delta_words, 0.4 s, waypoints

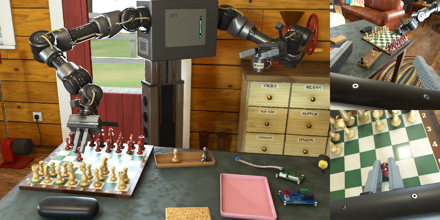R -290 482 1042, -11 68 -72, -99 0 15, 12. L 336 204 1289, -86 17 -48, -47 12 88, 110. Camera 534, 0 31 95, 100 0 0

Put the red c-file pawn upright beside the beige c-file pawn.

R right 6 up 11 near 8 tipaway 0 close 12 L right 0 tipaway 0
